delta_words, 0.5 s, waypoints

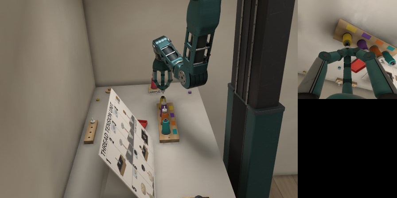R 28 681 1367, -2 100 -1, -6 -2 -100, 0, tips 0 -7 152, 7 4 152, -7 4 152. Base. Camera 822, -3 48 88, 100 6 0

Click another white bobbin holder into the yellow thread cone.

R down 18 tipaway 0 open 5t500514492i482490488m518489488
